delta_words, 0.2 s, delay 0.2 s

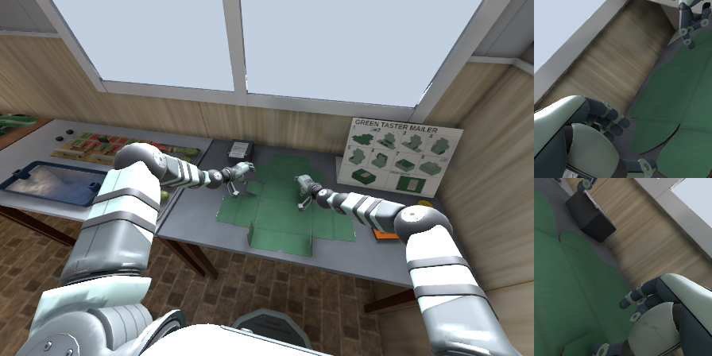R 141 662 517, -14 91 39, -32 -41 85, 32, tips 12 9 104, 12 70 105, 5 37 62, -8 34 56. L -81 623 547, 27 91 33, -57 42 -70, 45, tips 18 -12 104, 18 -70 106, 4 -70 105, -10 -70 102. Base. Camera 697, 0 76 65, 100 0 0

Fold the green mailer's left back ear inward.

R left 1 down 3 near 1 tipaway 0 open 3t503498501m500500500r500500500 L left 18 down 20 away 2 tipaway 0 open 3t495504500i500500500m500500500r500500500 B500500500
